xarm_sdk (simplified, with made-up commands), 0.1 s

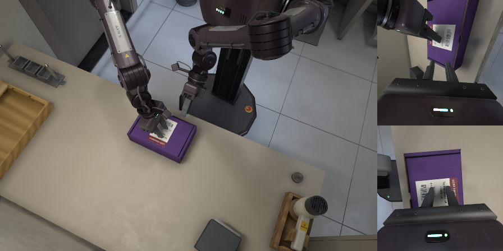R 536 -43 94, 2 38 -93, 99 8 5, 30. L 444 3 149, 68 6 -73, -73 -6 -68, 27. Base. Camera 834 220 1048, -35 -18 -92, -51 86 3
right.set_servo_cartesian([536.4, -42.7, 93.7, 176.6, -22.0, 96.1])
right.set_gripper_position(229)
left.set_servo_cartesian([444.1, 3.0, 149.1, -137.3, -0.1, -85.0])
left.set_gripper_position(207)
base.move(0.0, 0.0, 0.0)

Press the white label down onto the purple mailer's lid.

right.set_servo_cartesian([513.4, -45.3, 96.1, 176.6, -22.0, 96.1])
right.set_gripper_position(209)
left.set_servo_cartesian([432.9, 44.9, 171.7, -137.3, 0.1, -84.9])
left.set_gripper_position(288)
base.move(-0.1, 0.0, 0.0)
